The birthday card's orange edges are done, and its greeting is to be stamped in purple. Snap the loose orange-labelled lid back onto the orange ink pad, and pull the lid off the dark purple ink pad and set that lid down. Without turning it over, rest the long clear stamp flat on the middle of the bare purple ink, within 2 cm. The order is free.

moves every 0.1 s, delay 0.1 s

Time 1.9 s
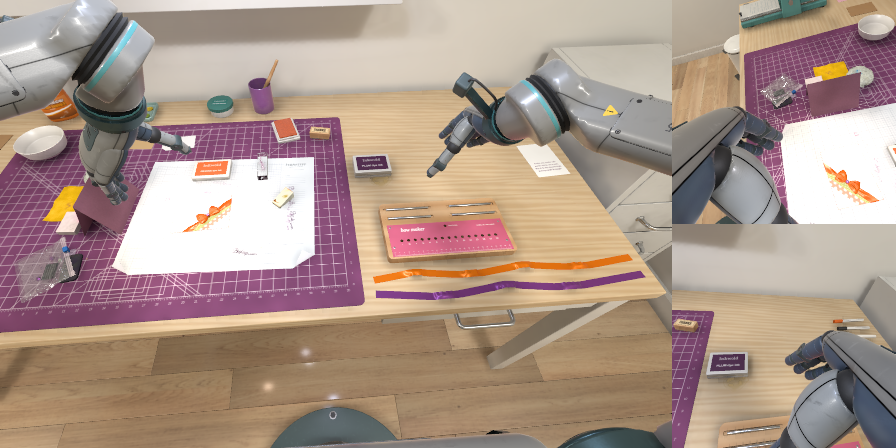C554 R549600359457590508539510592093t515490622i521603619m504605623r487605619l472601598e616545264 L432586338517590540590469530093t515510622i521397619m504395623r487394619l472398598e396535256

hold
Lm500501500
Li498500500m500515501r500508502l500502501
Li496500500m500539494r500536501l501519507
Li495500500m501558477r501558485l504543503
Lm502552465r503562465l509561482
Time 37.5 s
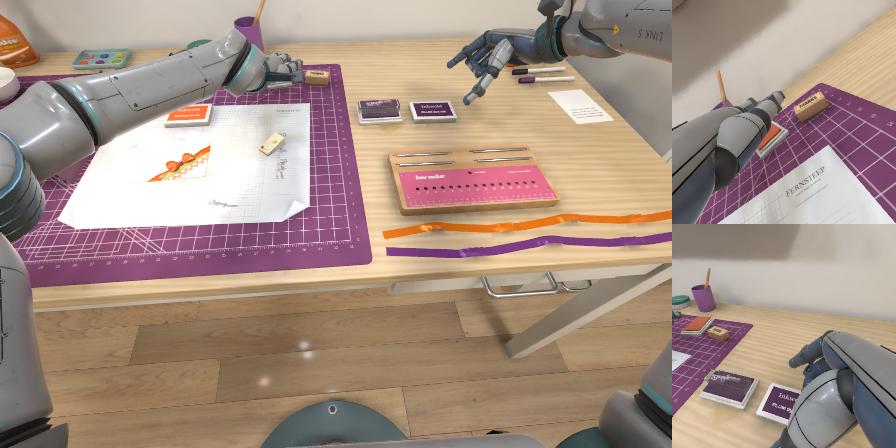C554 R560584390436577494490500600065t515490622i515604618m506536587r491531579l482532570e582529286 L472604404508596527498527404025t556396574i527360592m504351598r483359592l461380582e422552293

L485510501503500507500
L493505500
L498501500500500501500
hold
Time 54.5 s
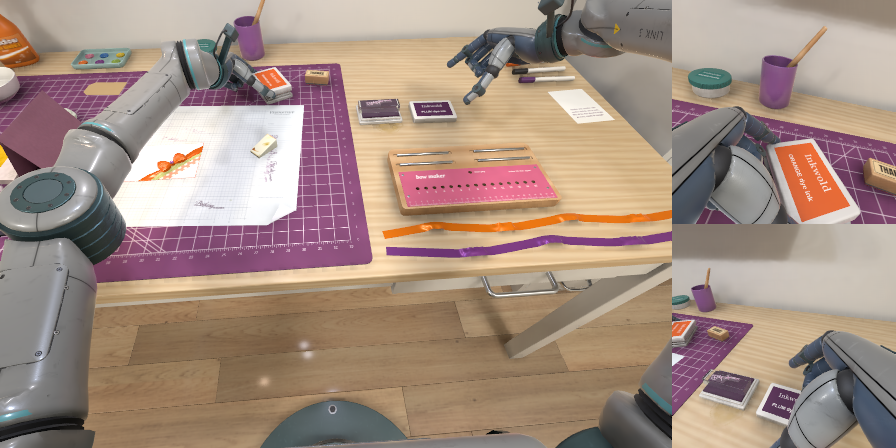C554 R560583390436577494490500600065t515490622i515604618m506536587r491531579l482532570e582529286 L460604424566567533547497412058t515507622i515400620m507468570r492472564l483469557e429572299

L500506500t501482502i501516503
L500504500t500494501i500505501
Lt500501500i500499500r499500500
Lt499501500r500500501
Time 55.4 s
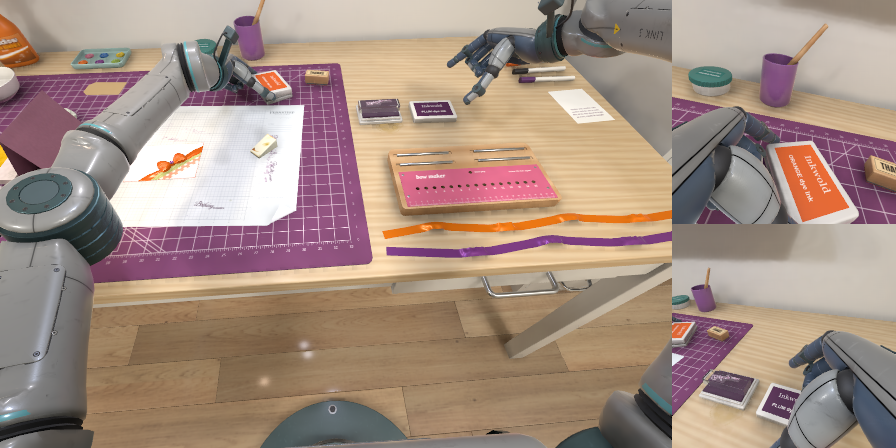C554 R560583390436577494490500600065t515490622i515604618m506536587r491531579l482532570e582529286 L460602423566567534547497412061t515509622i516398619m507468570r493472565l483469557e426569298

L499481485t500501500i499500500m500500504r500500503l500500502
L499482481i500498500m500498509r499501505l500501505
L499486482499500499500i500497499r499498508l500499509
L499491487m500497509r499499506l500499506
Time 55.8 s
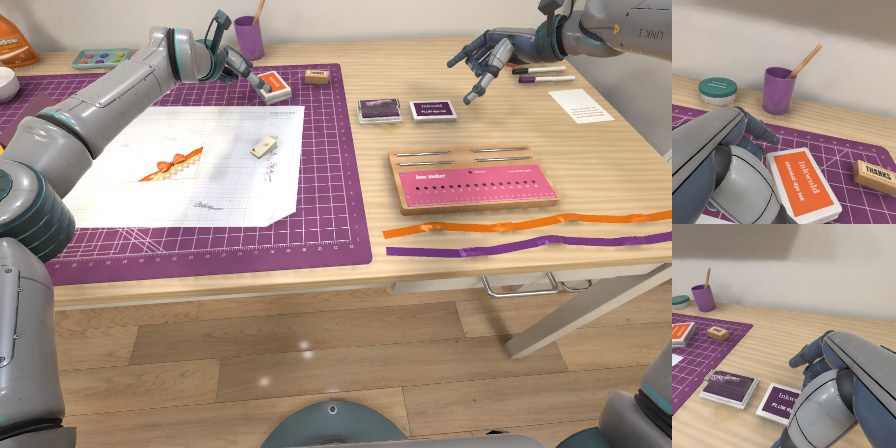C554 R560583390436577494490500600065t515490622i515604618m506536587r491531579l482532570e582529286 L460594417566567534548497412062t515510622i515399619m507467576r492472568l483470560e417563293

L500496493m500498508r500499504l500499504
L500499498m500498507r500499503l500498504
Lr500499503
L500500500l500499504
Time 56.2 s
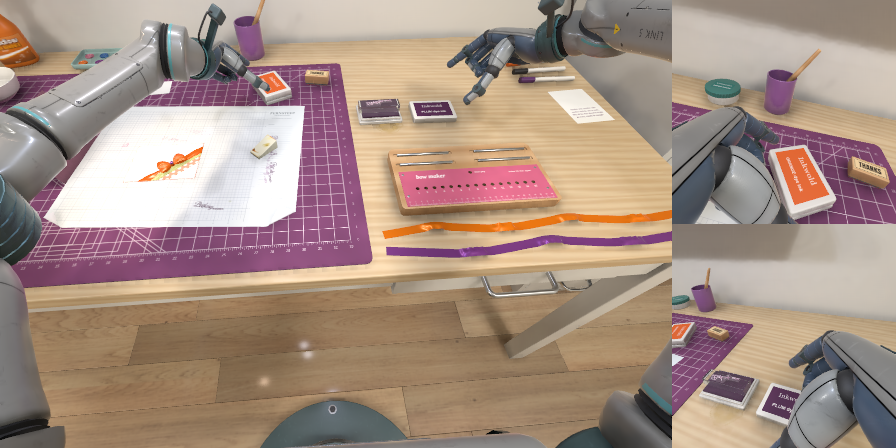C554 R560583390436577494490500600065t515490622i515604618m506536587r491531579l482532570e582529286 L460592414566567533548497412064t515510622i515397619m507464585r492470575l482468566e415562292

Lt501500500i500499500r500499502l500500502
Lt518489503i501493497m499497507r500499502
Lt546464498i505481490m498475529r498493516l499498509
Lt559435482i508473484m497428534r494454540l492480528
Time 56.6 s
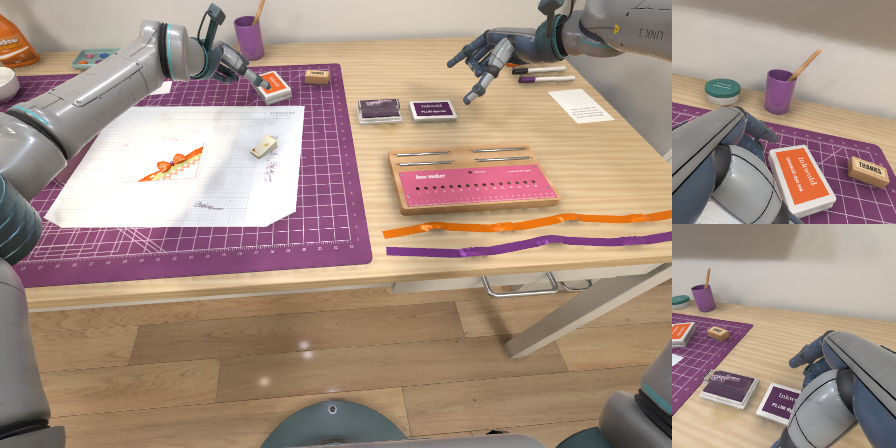C554 R560583390436577494490500600065t515490622i515604618m506536587r491531579l482532570e582529286 L460592414567567533547496412061t533500625i517390616m506459596r491468580l482468570e415562292

Lt541415461i509471477m498402512r492415532l480443531
Lt502418454i507480482m500412485r493404504l480425512
Lt480444467r496433483l485435491
Lm501482485
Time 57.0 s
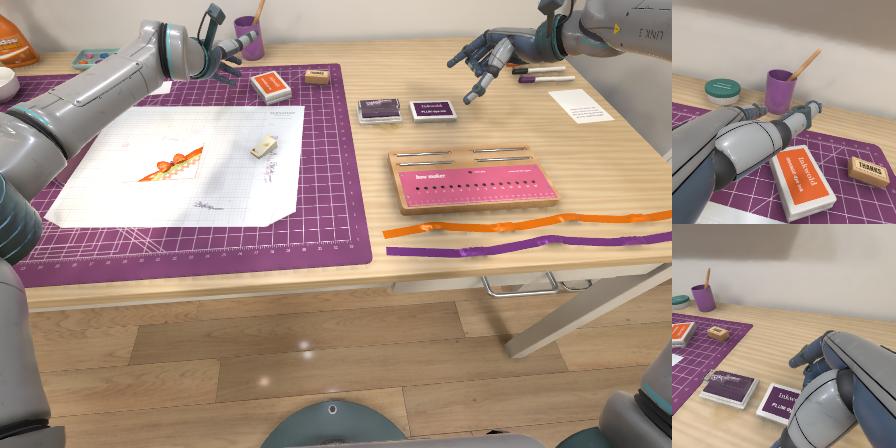C554 R560583390436577494490500600065t515490622i515604618m506536587r491531579l482532570e582529286 L460592414567567533547496412032t568406580i526361594m504357604r483373606l461397596e415562292

Lm500493493r500490491l500487490
L500500500500500501500t494497500r500494494l500496495
L501502499501501503500r500495495l500498497
L502504497501503506500t498499500l500498497
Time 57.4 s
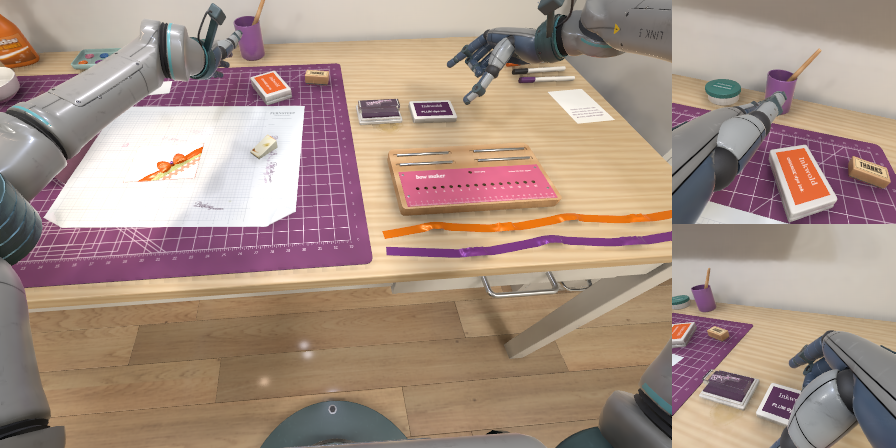C554 R560583390436577494490500600065t515490622i515604618m506536587r491531579l482532570e582529286 L460592414565568533547498412027t556397576i526360593m504350597r483361595l461384585e415561292

L503506495501505511500t500499499m500499499r500497497l500496496
L505507493502506514500t501500499
L506509492502507516500t502500499r500499499
L506510492502507516500t500500499
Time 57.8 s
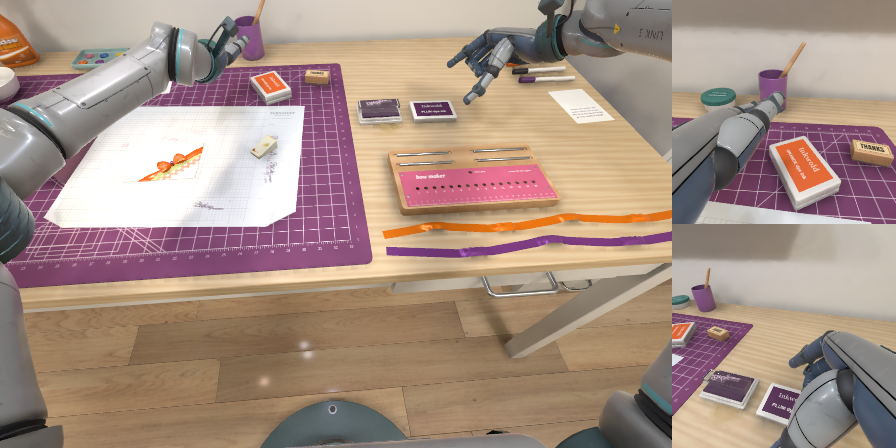C554 R560583390436577494490500600065t515490622i515604618m506536587r491531579l482532570e582529286 L461596411553579530539509408027t556396575i526360593m504349596r483358592l461380581e415559291

L507509492502507516500t499500500l499500499
L506510491502508517500t501500500
L506510491502508517500t498499500
L506511492501507516500
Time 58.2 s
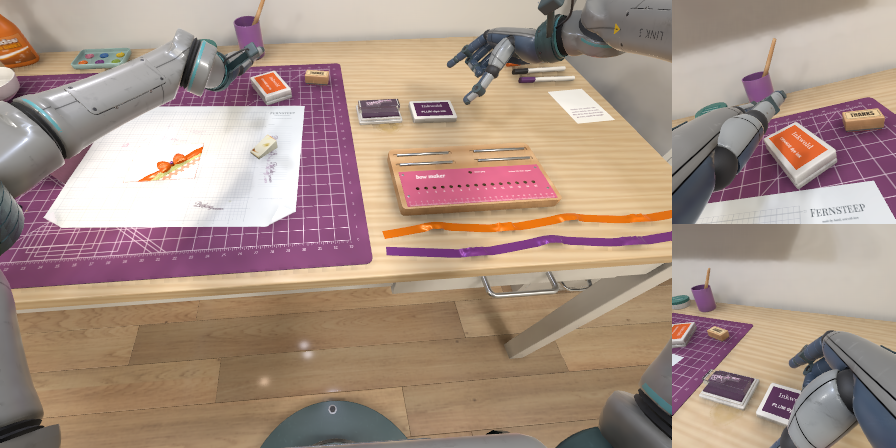C554 R560583390436577494490500600065t515490622i515604618m506536587r491531579l482532570e582529286 L463601407535589528524520405027t557396574i526360593m504349596r483359593l460379581e415556291

L506510492502507516500
L507510491502507517500
L506510491502507517500
L506511492502507516500
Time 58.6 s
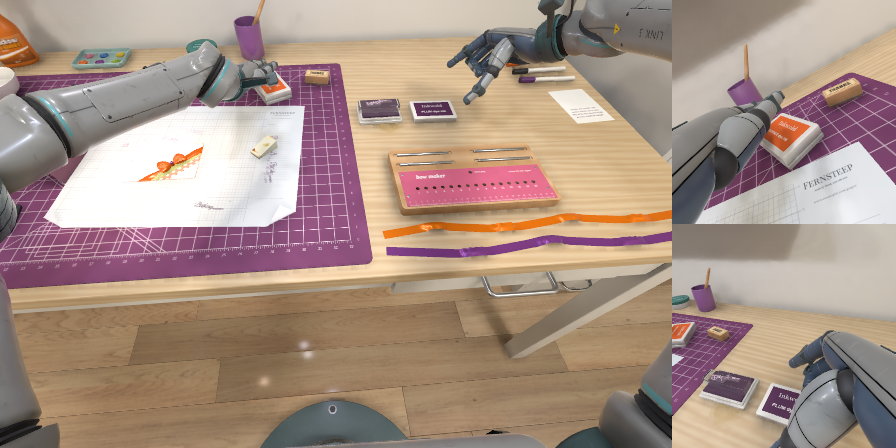C554 R560583390436577494490500600065t515490622i515604618m506536587r491531579l482532570e582529286 L465605404515595528508527404026t555396574i526360593m504349596r483359593l460379581e417552291

L506512494501506514500
L505513496501505511500
L502516499501503506500
L501520502500501502500
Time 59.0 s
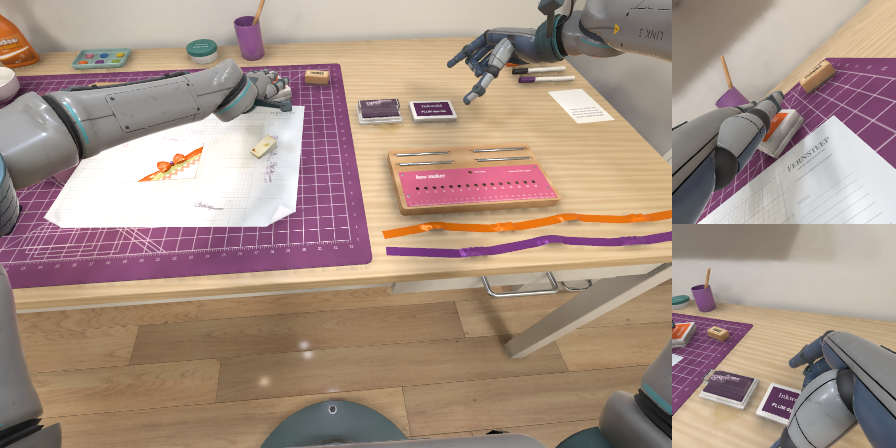C554 R560583390436577494490500600065t515490622i515604618m506536587r491531579l482532570e581529286 L467611402501595530497530405026t555396574i526360593m504349596r483359593l460379581e420551292

L500520502
L500517501
L500516499i500502502
L499520498i500502502m500501501
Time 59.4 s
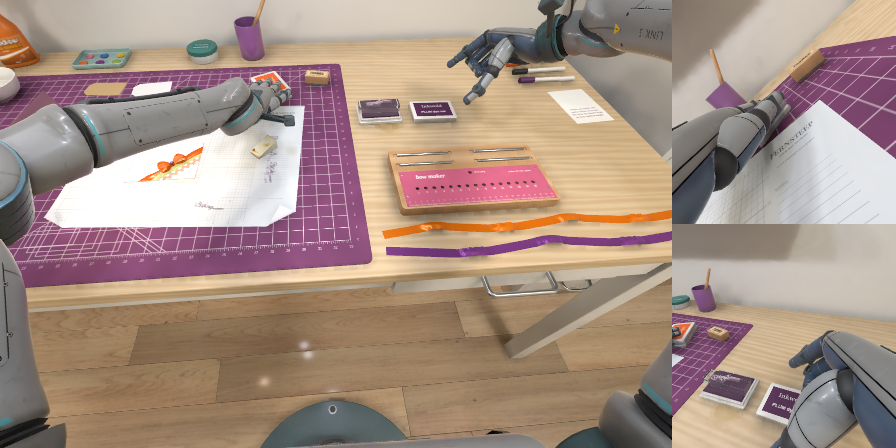C554 R560583390436577494490500600065t515490622i515604618m506536587r491531579l482532570e581529287 L467617403501595531496531405028t555396574i526358590m504347593r482357590l460379581e421554294

L499524498i501502503
L499525498r500504505
L499523498i501504505m501505507r500504505
Li501507509r500507509
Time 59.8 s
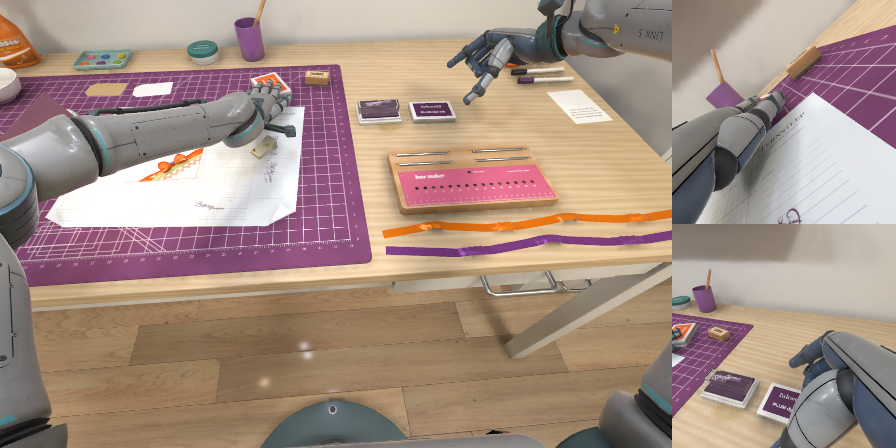C554 R560583390436577494490500600065t515490622i515604618m506536587r491531579l482532570e581529287 L467620404501594535496535407031t555396574i527354585m504344588r482353585l460379581e420556294

Li501508510m501507509r500508511
Lm501508510r500509512
Li501508510m501510512r500510513
Li501509511m501513515
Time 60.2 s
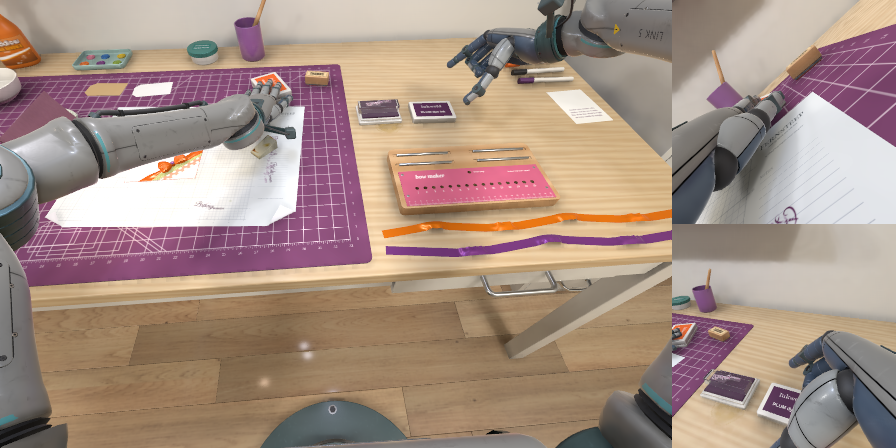C554 R560583390436577494490500600065t515490622i515604618m506536587r491531579l482532570e581529287 L467620404501593536496536407031t555396574i527355585m504345588r482354586l460379581e420556294

Li501509512m501513516r500511513
L499522497i501510512m501515517r500511513
L499524497i501510513m501515517r500512513
L499525497r500511513
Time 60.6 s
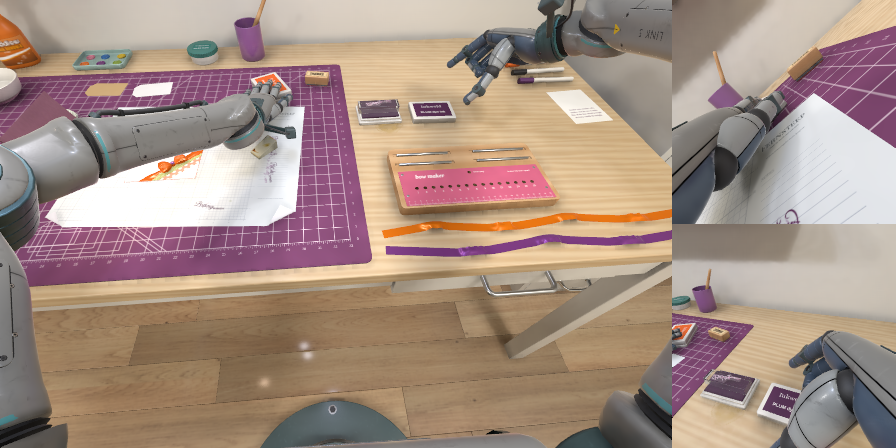C554 R560583390436577494490500600065t515490622i515604618m506536587r491531579l482532570e581529287 L467620404501593537496537407030t555396574i527356587m504346591r482355588l460379581e420557294

Li501511513m501515517r500513515
L499525496i501512514m501516518r500513515
Li501513514m501516518r500513514
Li501513515r501514515
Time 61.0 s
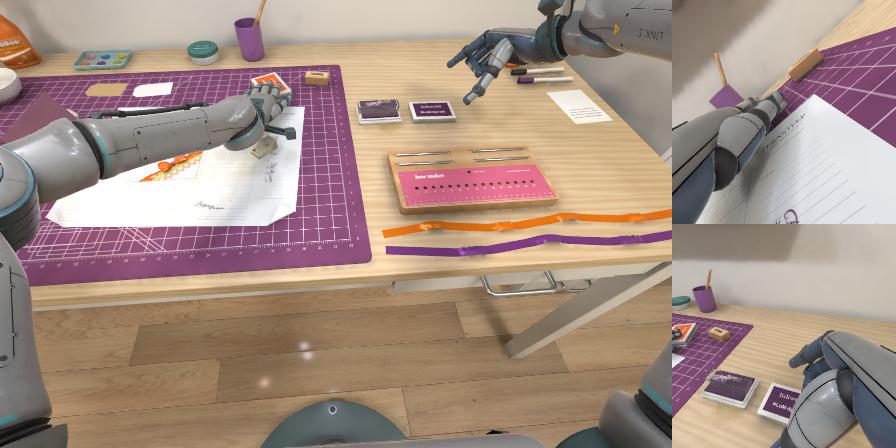C554 R560583390436577494490500600065t515490622i515604618m506536587r491531579l482532570e581529287 L467619404501593538496538408029t555396574i527357588m504347592r482356589l460379581e419557295

Li502514515e512494504
Lm501517517r501515515e521484504
Li501515515m501517518r501515516e526481504
Li501516516m501518518r500516516e529482504
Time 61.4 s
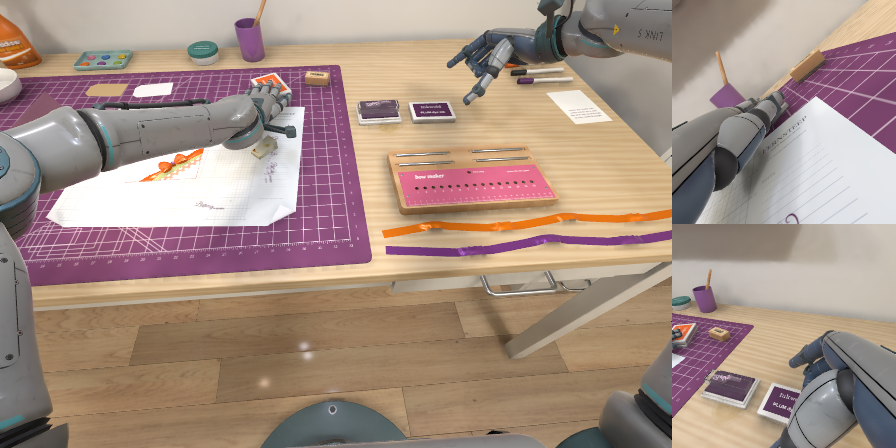C554 R560583390436577494490500600065t515490622i515604618m506536587r491531579l482532570e581529288 L467619405503593537499537407028t555396574i527358590m505347593r483356590l460379581e425550295

Lm500518518r500517517e532483504
L496528496i500516516m500520519e533486503
Li499516516m499520519r499518518e536488503
Lm498520519r498519518e538490503
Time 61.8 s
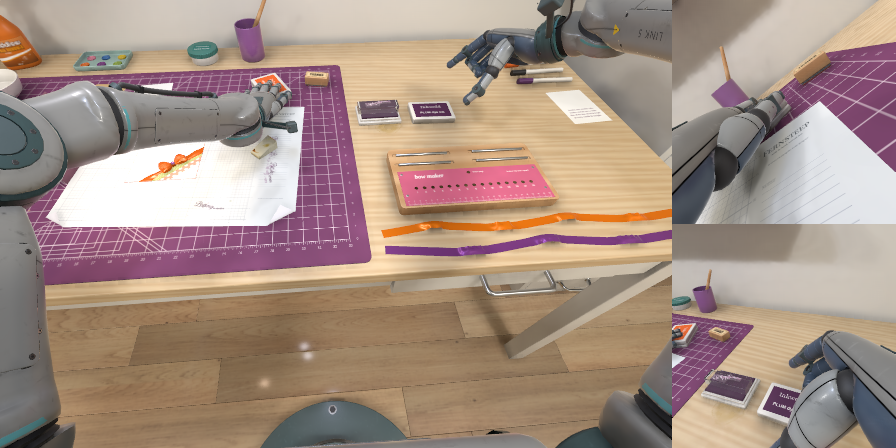C554 R559583391436577494490500600065t515490622i515604618m506536587r491531579l482532570e581529288 L468618405507593537505536407026t555396574i530360593m508349595r485357590l460379581e434543295

L493531494i497515514m497520519e539491502
L492532493i497513512m496519518r496518517e541493502
Li496512511m495518516r495516515e542495502
Lm495516514r495515513e543496502
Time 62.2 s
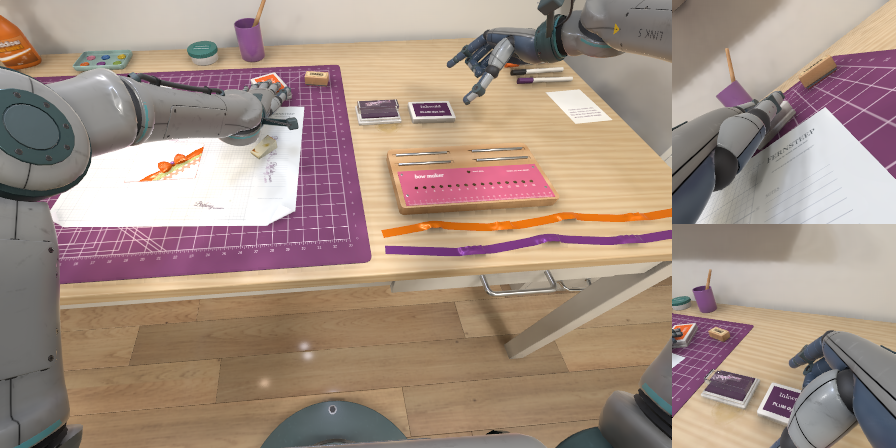C554 R559583391436577494490500600065t515490622i515604618m506536587r491531579l482532570e581529288 L468617406505592539502539408022t555396574i530364597m508353601r485362596l460379581e441540295

L495534491i496510509m494515513r495514512
L495530491i496508507r496514512e538500501
L496522492i497508507m497514512r497513511e538497499
L496514494i498509508m498513512r498512510
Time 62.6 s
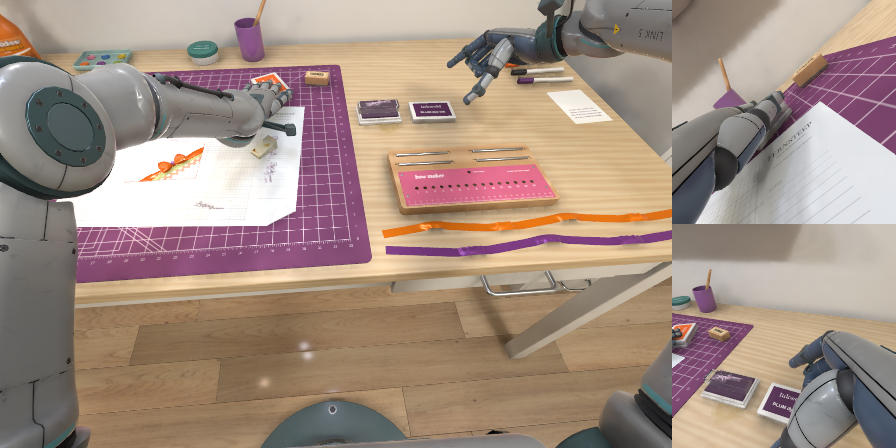C554 R560583390436577494490500600065t515490622i515604618m506536587r491531579l482532570e581529287 L467617405500592538495538408022t555396574i525363596m503353601r481363598l460379581e449537293

L495508499489501499500i499508507m499513512r499512510
L494506505491502499500i500507507r500510509
L493508513492504499500i500507506m500512510r500508506
L493512520493506499500i500503502m500508507r500505503
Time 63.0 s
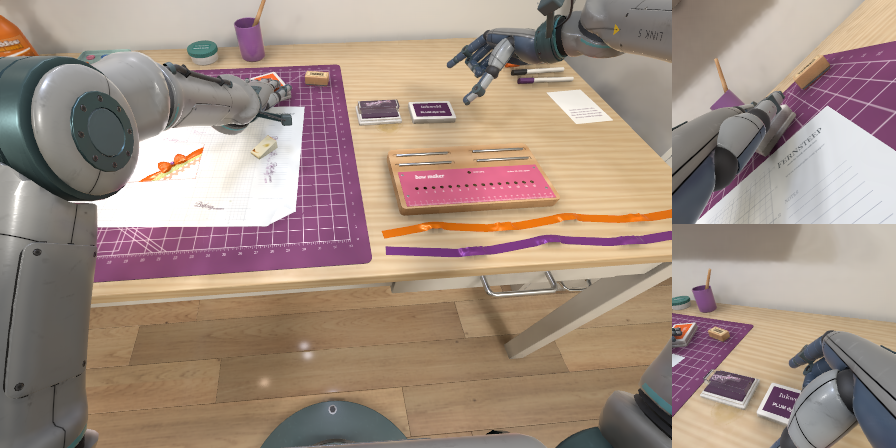C554 R560583390436577494490500600065t515490622i515604618m506536587r491531579l482532570e581529287 L466614408501594534491534406017t555396574i525368601m502359606r481369603l460379581e452538294

L494514523494507499500i501500500m501506505r501502501
L495514522494507499500m501505504
L496511521494506499500i501499500m502504503r502500500
L496505516495505500500i501498498m502504503r501499499
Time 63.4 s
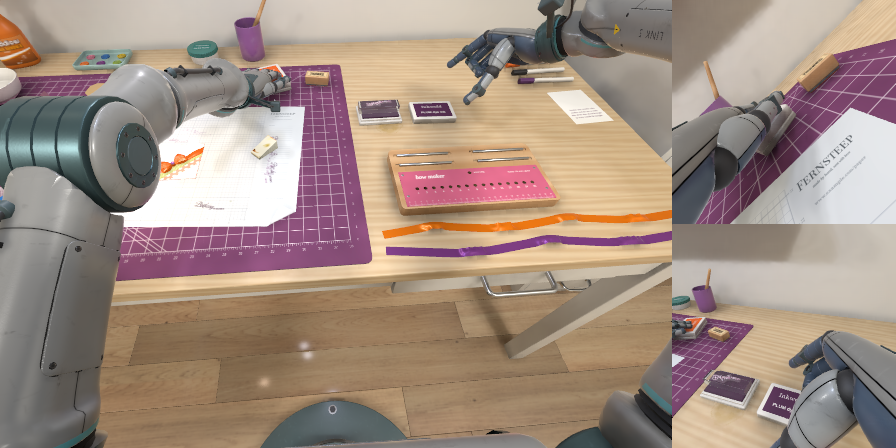C554 R560583390436577494490500600065t515490622i515604618m506536587r491531579l482532570e582529287 L464615418505594532482533407019t555396574i526367600m503357604r482367601l460379581e451550299

L497494506i501496496m502503503r501498498e506510503
L493483495i500495495r501498498
L485477484i500495495m500502501r500495495
L475476474i500497496m500494494r500495495
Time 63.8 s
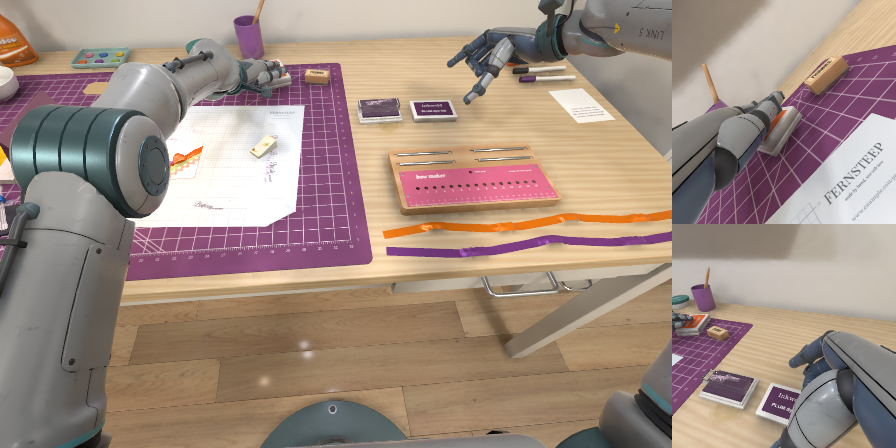C554 R560583390436577494490500600065t515490622i515604618m506536587r491531579l482532570e581528286 L460608416505595530480530407020t555396574i527361594m505360607r483365599l460379581e450546297

L470480468499500499500m499491490
L469483467i500498498r500497497
L470484468r500498498
L474485472499501500500m500498498r500498498
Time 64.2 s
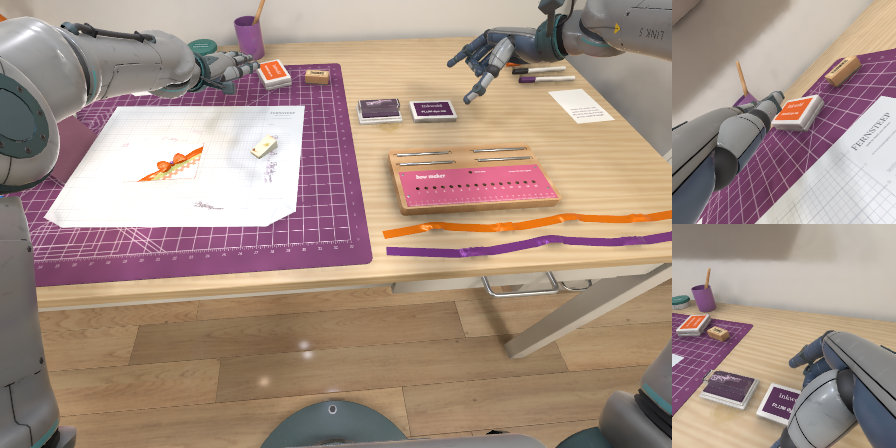C554 R560583390436577494490500600065t515490622i515604618m506536587r491531579l482532570e582529286 L447600402506595530480530407025t555396574i527359592m504351598r482360594l460379581e438530286

L480489479
L487494487
L495498494
hold
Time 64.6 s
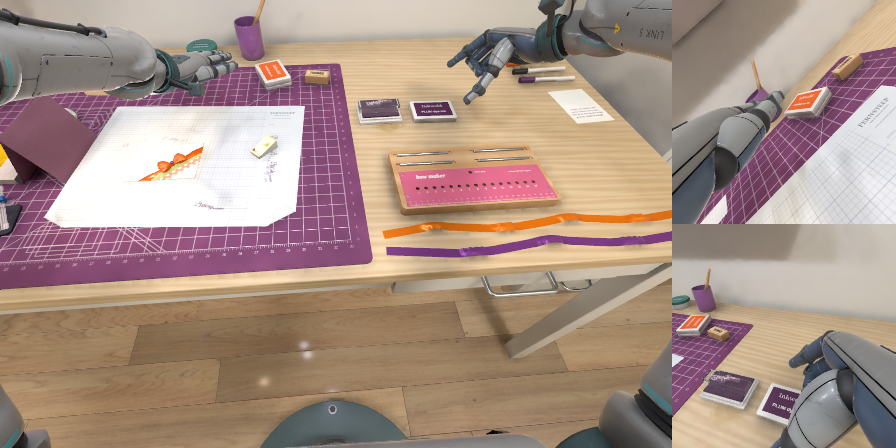C554 R560583390436577494490500600065t515490622i515604618m506536587r491531579l482532570e582529286 L441596396506596529480530407026t555396574i527359591m504350597r482359593l460379581e432525280

hold
hold
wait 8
L499500500
hold
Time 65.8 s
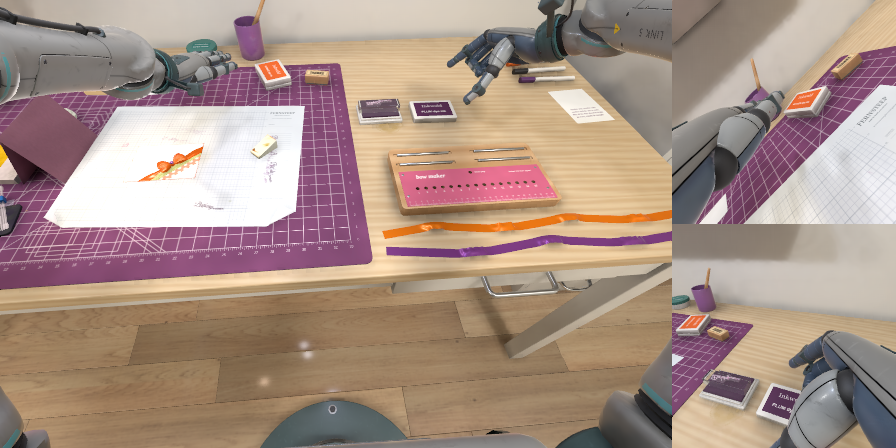C554 R560583390436577494490500600065t515490622i515604618m506536587r491531579l482532570e582528286 L441596396506596529480529407026t555396574i527359591m504350597r482359593l460379581e432525280

hold
hold
hold
hold
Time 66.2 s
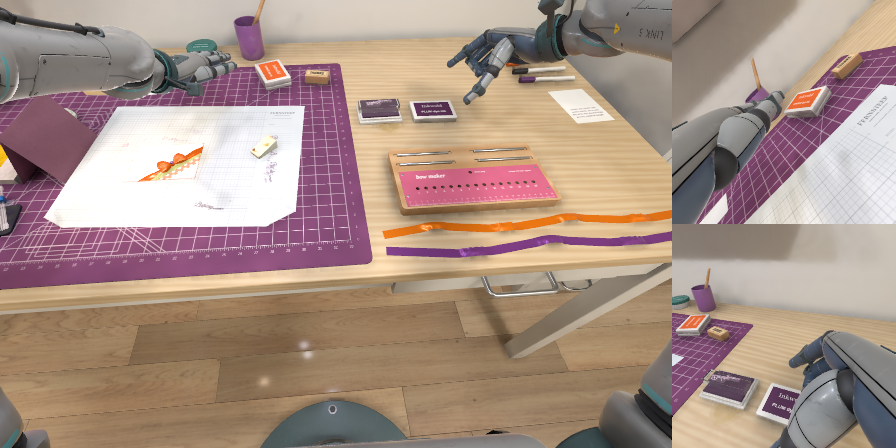C554 R560583390436577494490500600065t515490622i515604618m506536587r491531579l482532570e582529286 L441596396506596529480529407026t555396574i527359591m504350597r482359593l460379581e432525280

done
